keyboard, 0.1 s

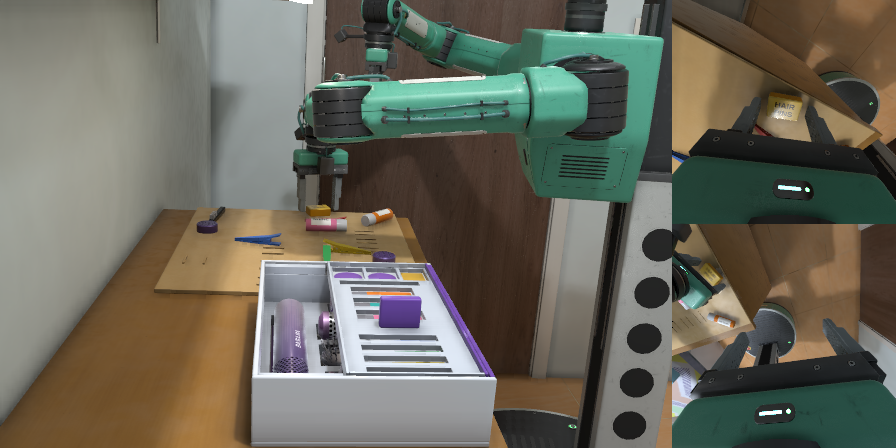R 101 207 1763, 0 100 0, 12 0 99, 110. L -19 419 1588, -1 100 0, 94 1 35, 66. Base. Camera 448, 1 28 96, 100 -5 0

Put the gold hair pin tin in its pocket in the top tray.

L> x21
